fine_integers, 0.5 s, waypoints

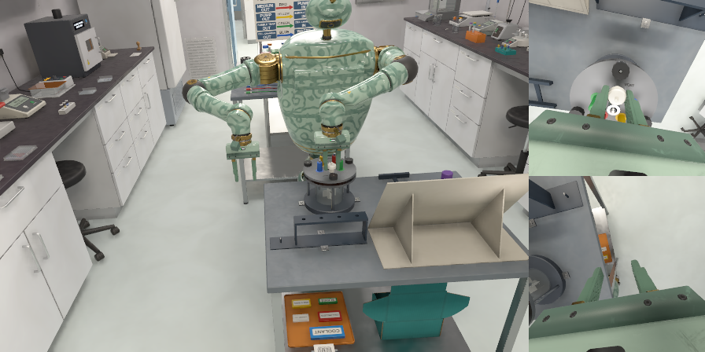R 480 -349 146, 20 0 -98, 0 -100 -1, 50. L 498 -54 173, 1 1 -100, -8 -100 -1, 28. Base. Camera 1685 -284 821, -87 0 -49, 4 100 -7
48020,-34863,14580,-31209,28,-3122,5019,49786,-5384,17335,-31293,1311,-179,2815,0,0,0

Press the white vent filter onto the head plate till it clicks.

48014,-34855,14590,-31211,28,-3125,5019,49752,-5415,16193,-31295,1317,-192,1847,2,-9,-4
